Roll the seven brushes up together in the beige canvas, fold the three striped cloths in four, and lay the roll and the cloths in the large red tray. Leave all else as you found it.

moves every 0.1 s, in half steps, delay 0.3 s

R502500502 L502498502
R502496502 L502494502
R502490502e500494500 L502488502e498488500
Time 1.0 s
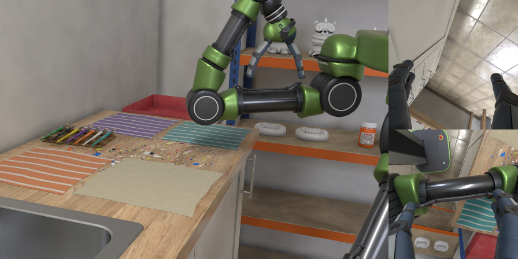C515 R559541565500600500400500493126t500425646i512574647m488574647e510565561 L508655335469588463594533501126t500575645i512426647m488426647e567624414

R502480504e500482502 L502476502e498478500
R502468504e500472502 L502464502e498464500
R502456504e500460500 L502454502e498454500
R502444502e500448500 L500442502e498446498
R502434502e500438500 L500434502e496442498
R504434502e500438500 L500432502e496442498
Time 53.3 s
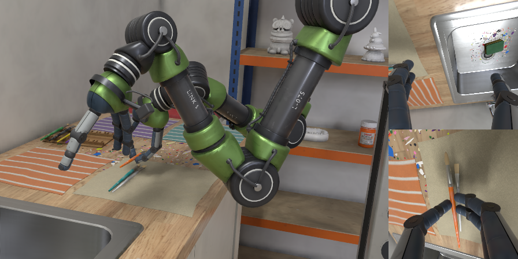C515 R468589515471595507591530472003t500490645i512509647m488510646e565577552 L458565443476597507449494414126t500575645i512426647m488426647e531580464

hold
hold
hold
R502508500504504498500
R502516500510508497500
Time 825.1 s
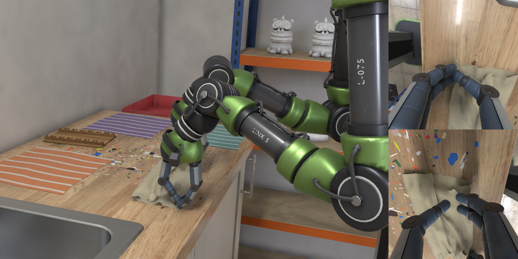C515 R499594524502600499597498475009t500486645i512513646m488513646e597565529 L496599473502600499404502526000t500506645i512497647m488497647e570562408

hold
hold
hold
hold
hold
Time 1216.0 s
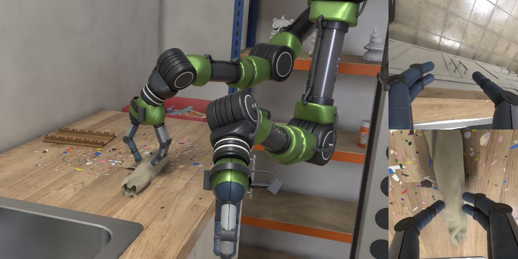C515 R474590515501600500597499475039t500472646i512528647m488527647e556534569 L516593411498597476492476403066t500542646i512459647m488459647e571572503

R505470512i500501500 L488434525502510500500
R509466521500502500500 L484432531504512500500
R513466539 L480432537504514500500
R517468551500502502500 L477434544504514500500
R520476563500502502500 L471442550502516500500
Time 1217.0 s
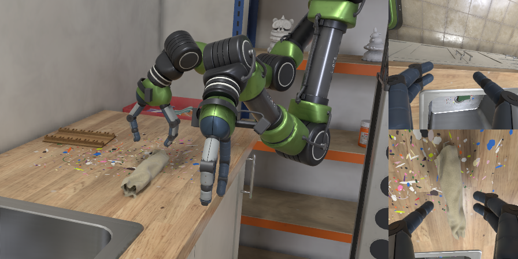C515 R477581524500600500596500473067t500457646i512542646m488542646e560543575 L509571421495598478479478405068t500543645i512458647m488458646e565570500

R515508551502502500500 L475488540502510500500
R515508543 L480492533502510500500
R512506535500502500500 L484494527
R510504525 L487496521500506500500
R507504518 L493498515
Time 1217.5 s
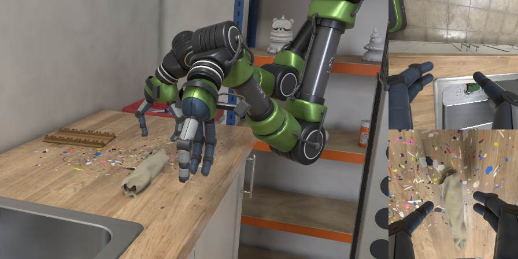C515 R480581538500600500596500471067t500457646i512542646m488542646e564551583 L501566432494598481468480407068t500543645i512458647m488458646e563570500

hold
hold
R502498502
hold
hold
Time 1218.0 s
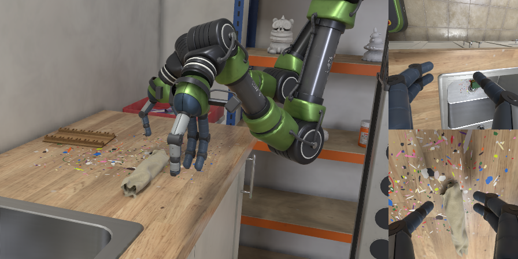C515 R482583544500600500596500470067t500457646i512542646m488542646e566554586 L498565437493598481464480409068t500543645i512458647m488458646e562570501

hold
L502498502502498502500
L498500506502498504500
L495500508505496508500
L491502513507494512500
L487502517509490515500
L483504521511488517500
L480504523511484521500
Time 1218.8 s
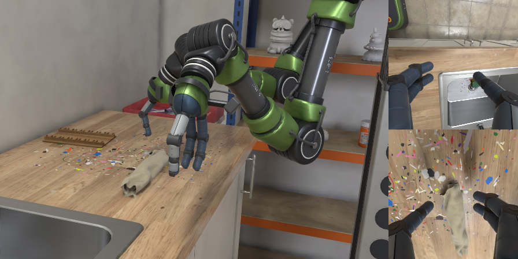C515 R482583544500600500596500470067t500457646i512542646m488542646e566554586 L497566437491598483466481408068t500543645i512458647m488458646e562570501

L476502526514482525500
L472502530518480529500
L470500532520478531500
L466500534522476533500
L464498534524472534500
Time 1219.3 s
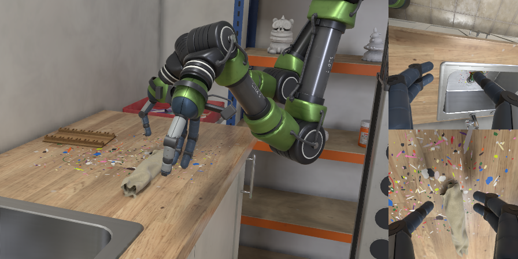C515 R482583544500600500596500470067t500457646i512542646m488542646e566554586 L493567441480597489477484404068t500543645i512458647m488458646e563570502

L462496537527470538500
L460492537531468540500
L458490537533466542500
L458486535535462542500
L460484535537460544500
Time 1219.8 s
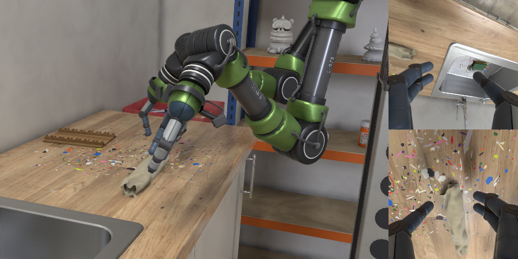C515 R482583544500600500596500470067t500457646i512542646m488542646e566554586 L485567448459591498497497400068t500543645i512458647m488458646e565571504

L462482533539456543500
L464480528541454545500
L466476524543452545500
L469476520545450545500
L475476516549446545500
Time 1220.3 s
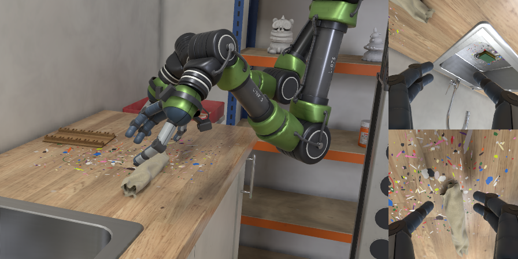C515 R482583544500600500596500470067t500457646i512542646m488542646e566554586 L475564455433574504521524405068t500543645i512458647m488458646e567571506

L479476509551444543500
L482476503551442543500
L484478497553440543500
L485480489555438540500
L489484485557438540500
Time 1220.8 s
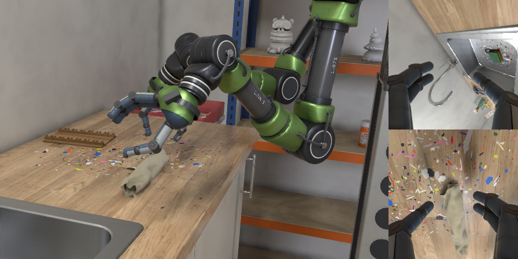C515 R482583544500600500596500470067t500457646i512542646m488542646e566554586 L467559459412546493539565435068t500543645i512458647m488458646e571572508

L493490482557436538500
L501496482557436536500
L505502482558434534500
L509508481560434532500
L509514483560434532500
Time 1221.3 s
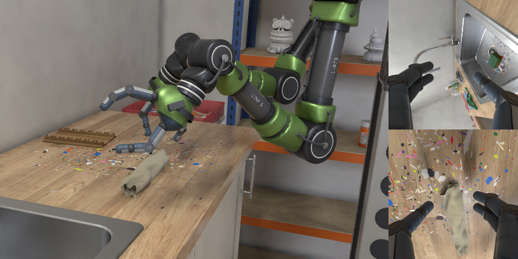C515 R482583544500600500596500470067t500457646i512542646m488542646e566554586 L464555456410528467535592484068t500543645i512458647m488458646e572572510

L509518485560434530500
L509524487562434528500
L509528491562434524500
L510532497562434522500
L508536505561436520500
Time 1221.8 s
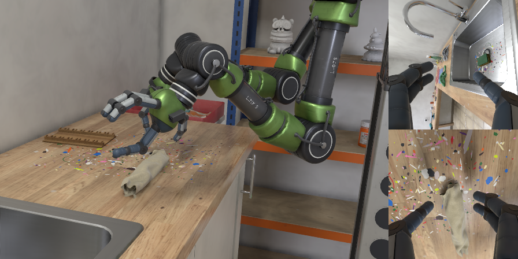C515 R482583544500600500596500470067t500457646i512542646m488542646e566554586 L466558451426529439508593535068t500543645i512458647m488458646e571572510

L507536512561438518500
L507538518561438516500
L506538526561440514500
L506538534559442512500
L505538540559444510500
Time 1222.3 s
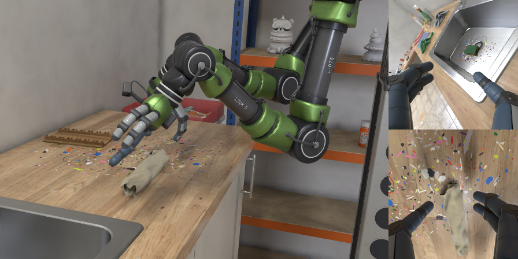C515 R482583544500600500596500470067t500457646i512542646m488542646e566554586 L467566451452550428471568567068t500543645i512458647m488458646e567572508

L505534544557446508500
L503530548555448506500
L501528552552452505500
L502524554550454503500
L500520556548456501500
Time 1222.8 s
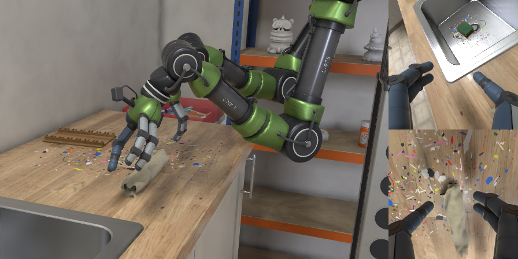C515 R482583544500600500596500470067t500457646i512542646m488542646e566554586 L468574458475576440437535570068t500543645i512458647m488458646e563571507

L498516554546460499500
L498512554544462499500
L497510552540466497500
L495506550538468497500
L495504546534472498500
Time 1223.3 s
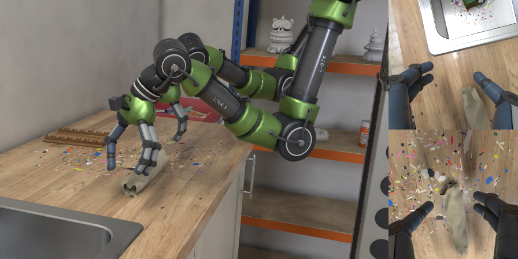C515 R482583544500600500596500470067t500457646i512542646m488542646e566554586 L468579469489592461418514556068t500543645i512458647m488458646e559570506

L497502542530474498500
L497500538526478498500
L496498532522480499500
L498496528520484499500
L497496522516486497500
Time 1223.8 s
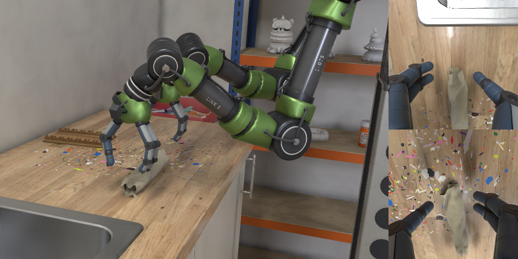C515 R482583544500600500596500470067t500457646i512542646m488542646e566554586 L467581480498599487407503537068t500543645i512458647m488458646e556569505

L499496518512490497500
L501498512
L503498508504496500500
hold
hold
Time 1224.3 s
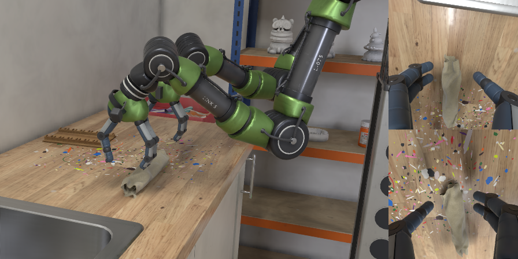C515 R482583544500600500596500470067t500457646i512542646m488542646e566554586 L466581485500600499404500527068t500543645i512458647m488458646e554569505

hold
R502504502 L504504504
R502510502500498500500 L504512506
R502518504 L507522510
R504524506500496500500 L507528512
R504530506 L507534514
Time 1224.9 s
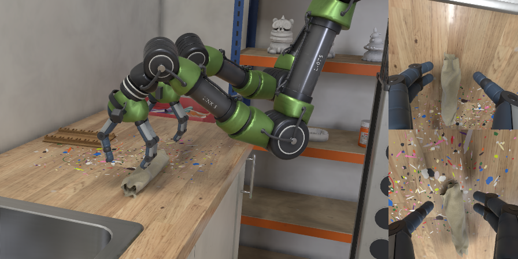C515 R482583544500600500596500470067t500457646i512542646m488542646e566554586 L466581486500600500403500525068t500543645i512458647m488458646e554569505

R502534504500496500500 L507538512500502502500
R502538504500496500500 L507542510
R502540502 L505542508
R502538502 L504542506
R502536502 L502536504
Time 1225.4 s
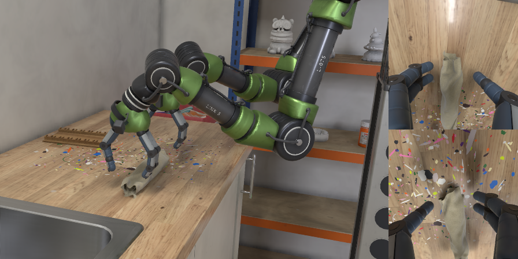C515 R482589544500600500596500473067t500457646i512542646m488542646e567555587 L467588488500600500403500526068t500543645i512458647m488458646e558570507

R504532502 L502530502
R502526502 L502526502
R504518502 L504518502
R502512502 L504512502
hold
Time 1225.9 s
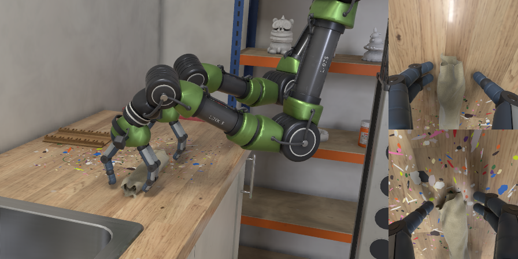C515 R482597544500600500596500474067t500457646i512542646m488542646e569556588 L467597489500600500404500526068t500543645i512458647m488458646e562571508

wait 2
R500498500
R498498498
R496498494
R498498494 L502498500
R500498496 Li500499500
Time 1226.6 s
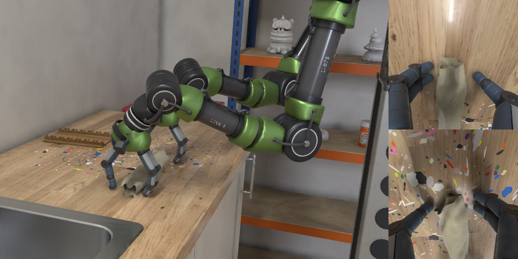C515 R482599544500600500596500474068t500457646i512542646m488542646e569556589 L467599489500600500404500526068t500543645i512458647m488458646e563571508

hold
hold
hold
Rt500505500i500495500m500495500 Lt500495500i500505500m500505500
hold
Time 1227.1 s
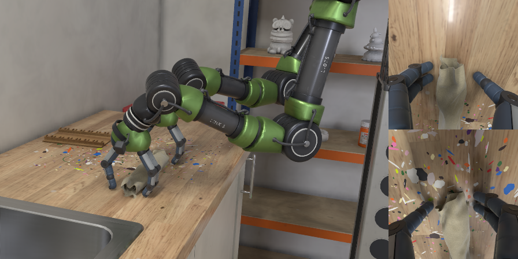C515 R481599543500600500596500474068t500457646i512542646m488542646e568556588 L467599489500600500404500526068t500543645i512458647m488458646e563571508

Rt500505500i500495500m500495500 Lt500495500m500505500
Rt500505500i500495500m500495500 Lt500495500i500505500m500505500
Rt500505500i500495500m500495500 Lt500495500i500505500m500505500
Rt500505500i500495500m500495500 Lt500495500i500505500m500505500
Rt500505500i500495500m500495500 Lt500495500i500505500m500505500
Rt500505500i500495500m500495500 Lt500495500i500505500m500505500
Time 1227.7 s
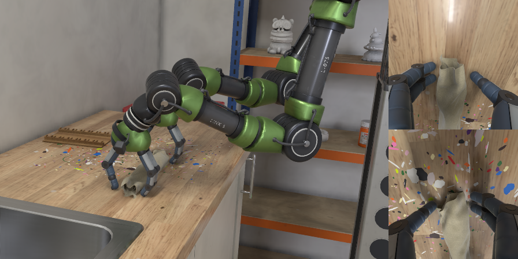C515 R481599543500600500596500474055t500463646i512536646m488536646e568556588 L467599489500600500404500526056t500537646i512463647m488464647e563571508

Rt500505500i500495500m500495500 Lt500495500i500505500m500505500
Rt500505500i500495500m500495500 Lt500495500i500505500m500505500
Rt500505500i500495500m500495500 Lt500495500i500505500m500505500
Rt500505500i500495500m500495500 Lt500495500i500505500m500505500
Rt500505500i500495500m500495500 Lt500495500i500505500m500505500
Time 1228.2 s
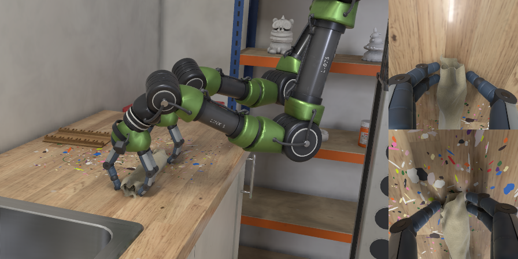C515 R481599543500600500596500474042t500470646i512529646m488529647e568556588 L467599489500600500404500526042t500530646i512470647m488471647e563571508

Rt500505500i500495500m500495500 Lt500495500i500505500m500505500
Rt500505500i500495500m500495500 Lt500495500i500505500m500505500
Rt500505500i500495500m500495500 Lt500495500i500505500m500505500
Rt500505500i500495500m500495500 Lt500495500i500505500m500505500
Rt500505500i500495500m500495500 Lt500495500i500505500m500505500
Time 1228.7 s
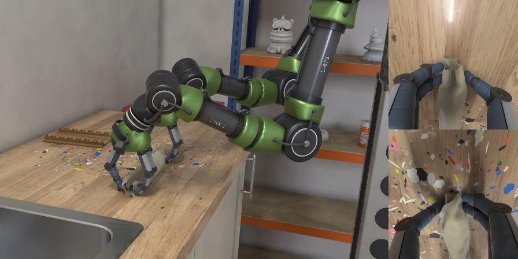C515 R481599543500600500596500474028t500477646i512522646m488522647e568556588 L467599489500600500404500526028t500522646i512477647m488478647e563571508

Rt500505500i500495500m500495500 Lt500495500i500505500m500505500
Rt500505500i500495500m500495500 Lt500495500i500505500m500505500
Rt500506500i500495500m500495500 Lt500495500i500505500m500505500
Rt500506500i500495500m500495500 Lt500495500i500505500m500506500
Rt500506500i500495500m500494500 Lt500495500i500505500m500506500
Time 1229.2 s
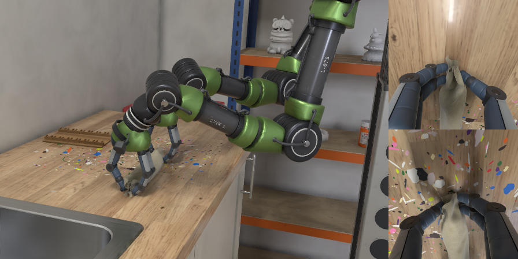C515 R481599543500600500596500474014t500484646i512515647m488516647e568556588 L467599489500600500404500526014t500515646i512484647m488484647e563571508

Rt500506500i500495500m500494500 Lt500494500i500505500m500506500
Rt500506500i500495500m500494500 Lt500494500i500505500m500506500
Rt500506499i500495500m500493499 Lt500493499i500506499m500507499
Rt500507499i500494500m500493499 Lt500497499i500506500m500508499
Rt500503499i500493499m500492499 Li500507499m500504498
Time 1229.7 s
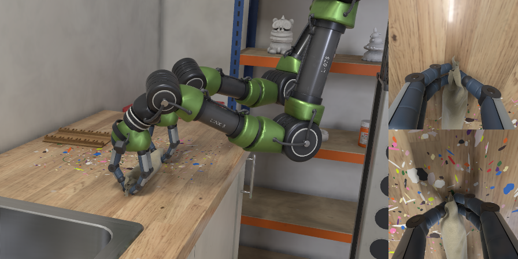C515 R481599543500600500596500474001t500491646i512508647m488510647e568556588 L467599489500600500404500526003t500510646i512490647m488490648e563571508

Rt500504499i500496499m500497499 Li500507499
Rt500508497i500493497m500494497 Lt500495498i500503499m500506498
Rt500511495i500492496m500493496 Lt500492496i500505497m500508497
Rt500510496 Lt500490496i500506497m500510497
hold
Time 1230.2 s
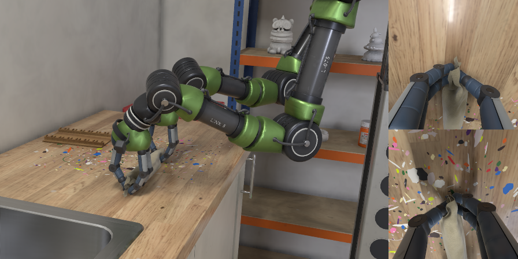C515 R481598543500600500596500474000t500492647i512507648m488507648e568555588 L468598489500600500404500526000t500510647i512494648m488491648e563571508

hold
hold
hold
hold
hold
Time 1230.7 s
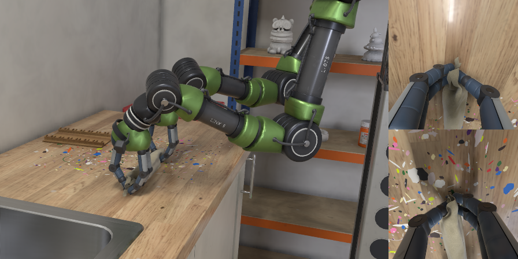C515 R481599543500600500596500474000t500493647i512507648m488506647e568555588 L467598489500600500404500526000t500509646i512494647m488491648e563571508

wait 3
Rt500511495i500491496m500492497 Lt500490496i500507497m500510496
Rt500515493i500488495m500489495 Lt500486494i500510496m500513495
Rt500516492i500487494m500488495 Lt500485493i500510495m500514494
hold
hold
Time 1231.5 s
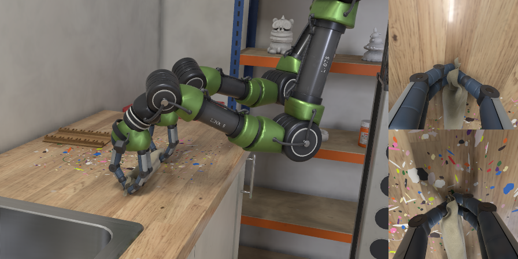C515 R481599543500600500596500474000t500493647i512507648m488506648e568555588 L467598489500600500404500526000t500508646i512494647m488491648e563571508

hold
hold
R502498500 L502500502
R502496500 L500498502
R502494500 L500494502
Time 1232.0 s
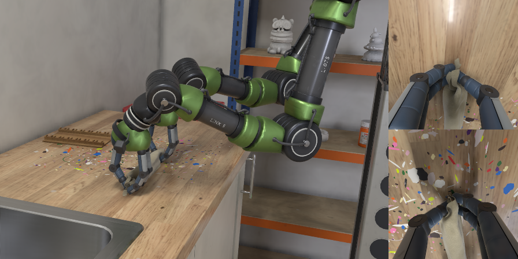C515 R481599543500600500596500474000t500493647i512507648m488506647e568555588 L467598489500600500404500526000t500507646i512495647m488491648e563571508

R502490500 L502490502
R502486500 L502486502
R504482500 L502484502
R504482502 L502482502
R504482500 L502480504
R502482500 L502480504
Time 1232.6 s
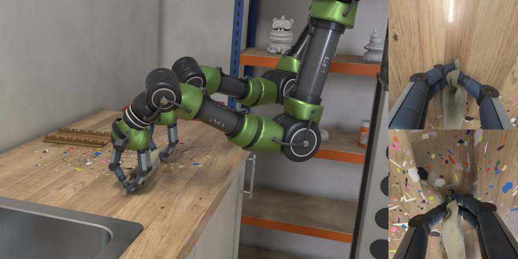C515 R481598543500600500596500474000t500493647i512507648m488506647e568555588 L467598489500600500404500526000t500507646i512495647m488492648e562571508

R502480500 L502480504
R502482500 L502482502
R502482500 L504482502
R502486500 L504484502
R502488502 L502486502
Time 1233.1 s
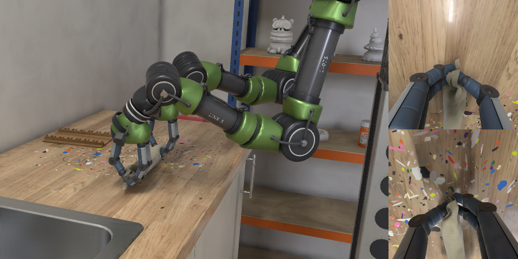C515 R481594543500600500596500474000t500493647i512507648m488506647e568555587 L467594489500600500404500526000t500507646i512495647m488492648e561571508

R502492502
hold
hold
hold
hold
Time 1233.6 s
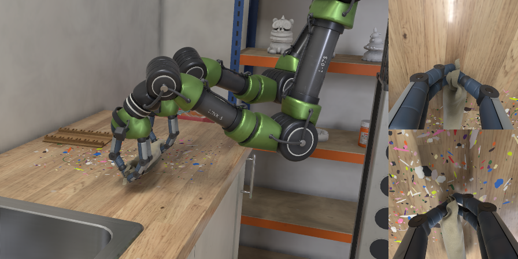C515 R481592543500600500596500474000t500493647i512507648m488506647e567555587 L467591489500600500404500526000t500507646i512495647m488492648e560570508

hold
hold
hold
hold
hold
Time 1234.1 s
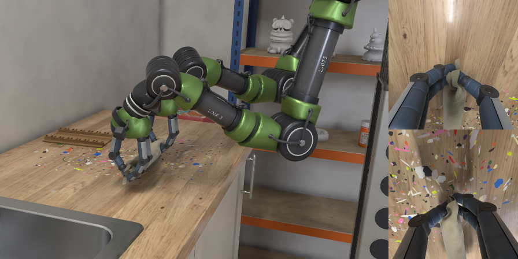C515 R481592543500600500596500474000t500493647i512507648m488506647e567554587 L467591489500600500404500526000t500507646i512495647m488492648e560570508

hold
hold
hold
hold
hold
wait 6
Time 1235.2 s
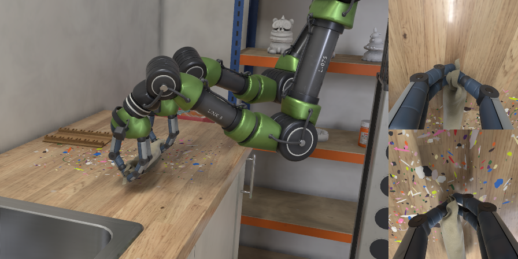C515 R481592543500600500596500474000t500493647i512507648m488506647e567554587 L467591489500600500404500526000t500507646i512495647m488492648e560570508

hold
hold
hold
hold
hold
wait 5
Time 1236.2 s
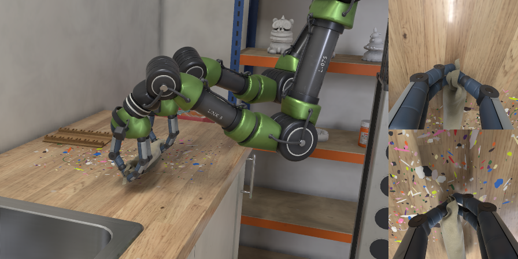C515 R481592543500600500596500474000t500493647i512507648m488506647e567554587 L467591489500600500404500526000t500507646i512495647m488492648e560570508

hold
hold
hold
hold
hold
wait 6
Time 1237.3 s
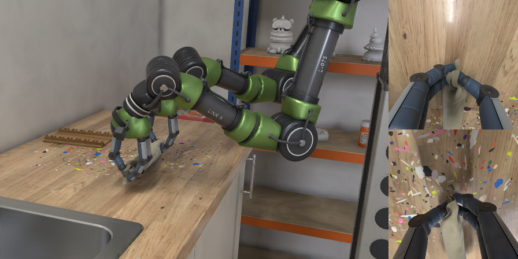C515 R481592543500600500596500474000t500493647i512507648m488506647e567554587 L467591489500600500404500526000t500507646i512495647m488492648e560570508

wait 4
R504494502 L504494502
R504490502 L504490502
R504486502 L502486502
R502484500 L502482502
R502478500 L502478502
R502476500 L502476502
R502474502 L502474500
